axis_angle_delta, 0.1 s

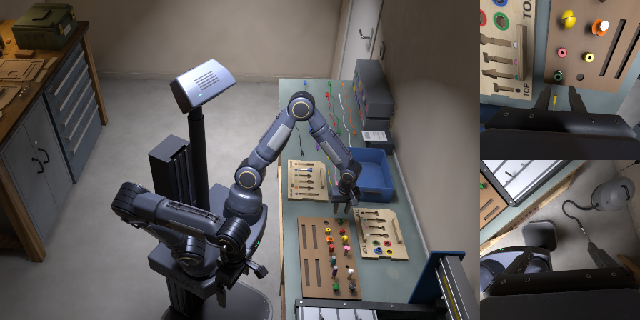R 313 -318 357, 0 0 -100, 0 -100 0, 110. L 402 353 87, -3 1 -100, -84 -55 2, 34. Base. Camera 685 -892 1426, -39 64 -66, 85 52 0

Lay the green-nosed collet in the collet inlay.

right position: 0.0 0.0 0.0; rotation: 0.21 -0.98 -0.02 0.1
left position: 1.2 -1.0 -0.3; rotation: -0.15 -0.28 -0.95 4.4
base: 0.0 0.0 0.0
